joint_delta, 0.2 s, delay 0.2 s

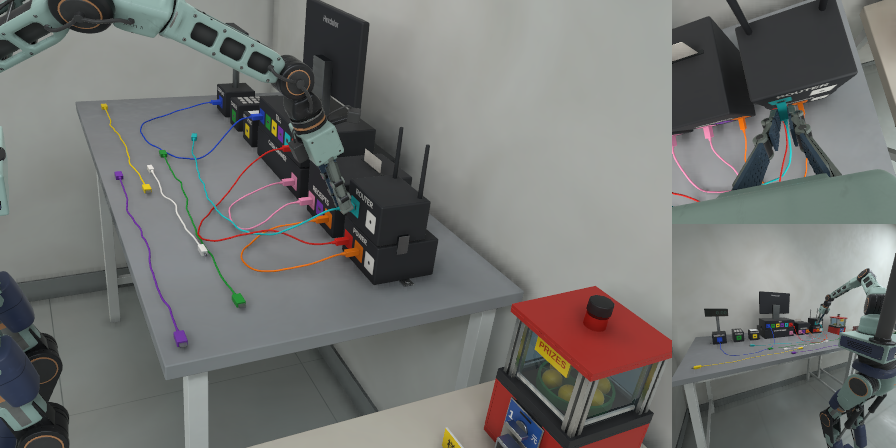R joints 49 56 44 77 -40 38 0, 697 -239 991, 43 0 -90, 1 -100 0, 15. Torso joints 418. Base. Camera 156 -1297 1547, 40 79 -46, 91 -41 8

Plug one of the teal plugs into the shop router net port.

R500499499501500492500485
